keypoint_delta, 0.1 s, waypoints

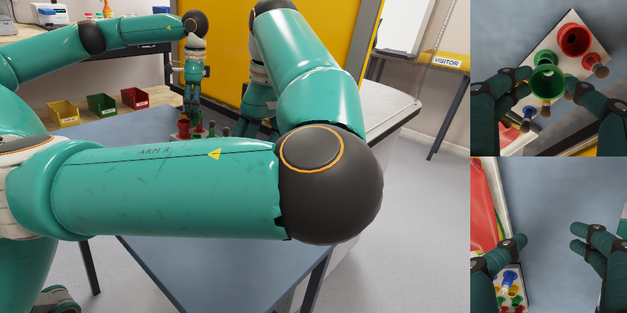R 60 280 477, 0 100 -1, -70 -1 -71, 49, tips 0 -34 145, 12 33 147, -12 33 147. L -98 336 835, 0 100 -3, 6 3 100, 36, tips 0 27 145, 12 -26 147, -12 -27 147. Base. Camera 470, 3 50 86, 100 -7 0

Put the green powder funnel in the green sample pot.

R500500501504499502498500496t500500500i500500500m500501500 L504514492499499491504501520t500492498i500506499m500506499 B499500500
